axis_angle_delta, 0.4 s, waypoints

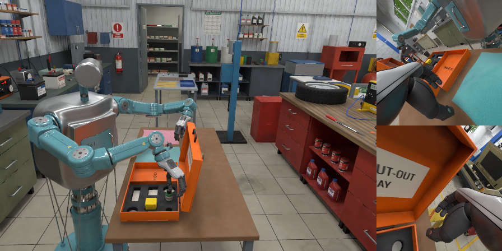R 656 -80 957, 0 0 -100, 97 -24 0, 41, tips 15 19 124, 21 74 126, 4 74 125. L 380 432 951, 0 -16 -99, -13 98 -15, 57, tips 15 -11 125, 21 -83 125, 4 -83 125. Base. Camera 1126 -889 1580, -43 83 -34, 88 47 3

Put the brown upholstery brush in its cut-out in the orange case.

right position: 0.0 0.0 0.0; gripper: 4.2; thumb: 0.0 0.0 0.0; index: 0.0 0.0 0.0; middle: 0.0 0.0 0.0
left position: 4.5 0.8 0.1; rotation: 0.07 -0.04 -1.00 5.6; gripper: 5.8; thumb: 0.0 0.1 0.0; index: 0.0 0.0 0.0; middle: 0.0 0.0 0.0
base: 0.0 0.0 0.0
